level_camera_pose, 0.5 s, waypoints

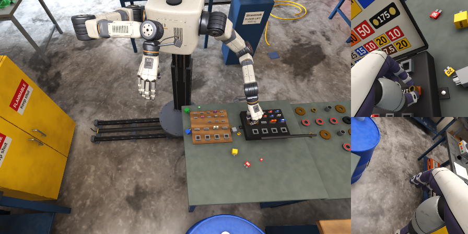R -111 639 524, 0 100 0, -22 0 -98, 96, tips 15 -12 123, 21 106 124, 4 106 125, -13 107 122, -28 104 102. L 420 1061 575, 1 100 0, -40 0 92, 0, tips 15 -36 124, 16 -58 125, 7 -44 67, -10 -40 59, -21 -39 54. Base. Camera 2019, -3 86 50, 100 4 0
R472660381500600500478500402096t500500500i500500500m500500500r500500500l500500500 L605765394501600500460500592000t500500500i500500500m500500500r500500500l500500500 B500500500

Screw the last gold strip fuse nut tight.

L605765394500600500540500592000t502482494i503517494m500499496r499498497l500499498
